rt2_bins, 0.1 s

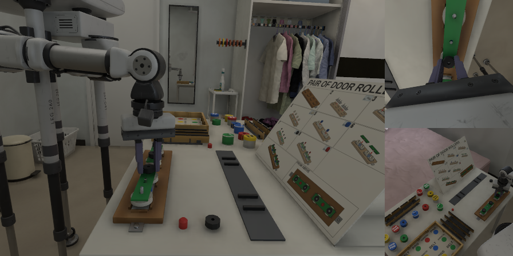R 590 -350 55, 0 0 -100, -82 -57 0, 26. Base. Camera 792 -794 274, -22 94 -25, 97 23 4

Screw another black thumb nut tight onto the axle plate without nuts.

0 128 128 128 128 128 83 255 128 128 128
